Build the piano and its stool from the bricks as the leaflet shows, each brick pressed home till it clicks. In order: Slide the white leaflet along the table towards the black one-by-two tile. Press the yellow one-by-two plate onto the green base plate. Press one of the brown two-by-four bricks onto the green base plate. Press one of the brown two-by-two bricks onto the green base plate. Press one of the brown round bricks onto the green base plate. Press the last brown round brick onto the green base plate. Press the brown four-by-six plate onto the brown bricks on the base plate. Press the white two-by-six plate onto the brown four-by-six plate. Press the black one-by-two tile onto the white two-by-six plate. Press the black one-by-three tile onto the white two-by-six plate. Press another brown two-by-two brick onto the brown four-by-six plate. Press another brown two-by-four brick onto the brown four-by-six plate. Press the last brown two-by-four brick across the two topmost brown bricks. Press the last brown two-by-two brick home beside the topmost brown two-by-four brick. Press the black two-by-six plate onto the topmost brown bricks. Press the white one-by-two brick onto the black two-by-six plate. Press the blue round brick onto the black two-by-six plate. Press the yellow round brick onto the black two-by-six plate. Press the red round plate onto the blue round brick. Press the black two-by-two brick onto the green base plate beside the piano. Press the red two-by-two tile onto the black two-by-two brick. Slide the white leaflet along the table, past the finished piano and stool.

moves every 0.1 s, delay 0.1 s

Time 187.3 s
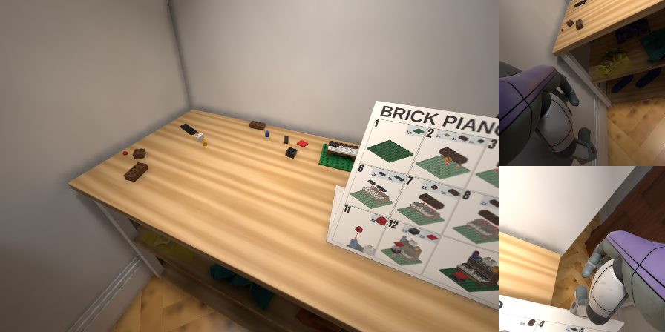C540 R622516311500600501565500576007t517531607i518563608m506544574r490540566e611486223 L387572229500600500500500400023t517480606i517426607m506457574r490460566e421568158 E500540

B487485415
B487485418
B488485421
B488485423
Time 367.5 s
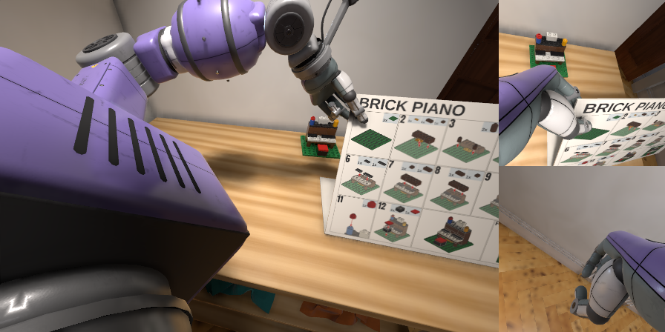C540 R631516165500600500598500482007t517531607i518563608m506544574r490540566e546486127 L554540338567557453480452414000t515461624i523447625m506448625r490460563e444520342 E560540

Lt501487495r500500497
Lm500508496r500500497
hold
L498500500r500499497
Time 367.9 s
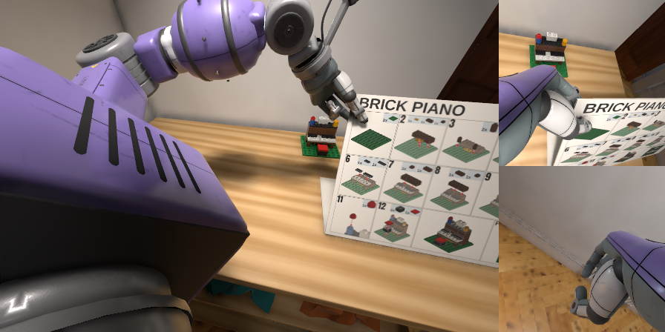C540 R631516165500600500598500482007t517531607i518563608m506544574r490540566e546486127 L554540338567557453480452414000t515461624i523447625m506448625r490460559e444520342 E560540

L488500501
L476500502
L465500502r500499499
L458500502500499500500
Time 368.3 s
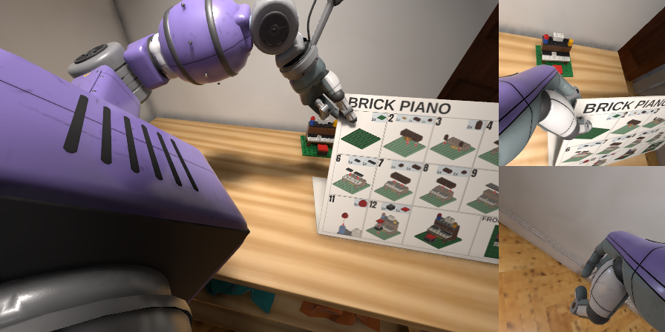C540 R631516165500600500598500482007t517531607i518563608m506544574r490540566e546486127 L547540338567557453480452414000t515461624i523447625m507448625r490459557e439524340 E560540

L455500503
L454500503499499500500
L454500502
L454500502500499500500e477530478
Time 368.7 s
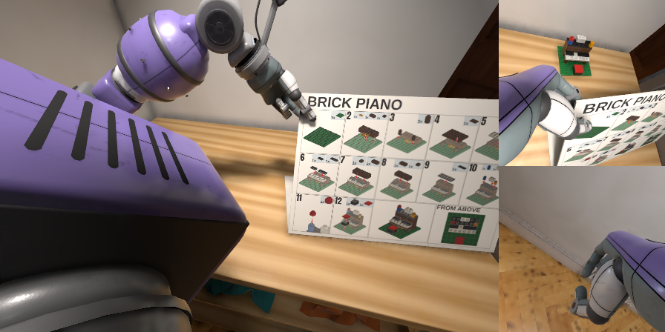C540 R631516165500600500598500482007t517531607i518563608m506544574r490540566e546486127 L527540340569556454482452414000t516461624i523447625m507448625r490458556e426538333 E560540

L454500503t499486495i499504499r500499500e480526477
L453500503500499501500
L454500503
L453500503
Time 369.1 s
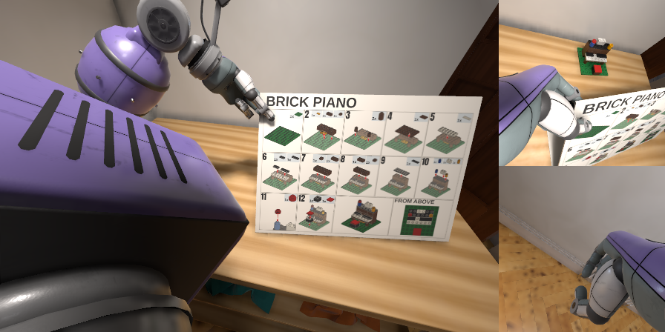C540 R631516165500600500598500482007t517531607i518563608m506544574r490540566e546486127 L507541341570557456484452414000t515461624i523447625m507448625r490457556e417551323 E560540

L455500503500499500500
L453500503e490515479
L453500503499499501500e483505476
L455500503e477496472
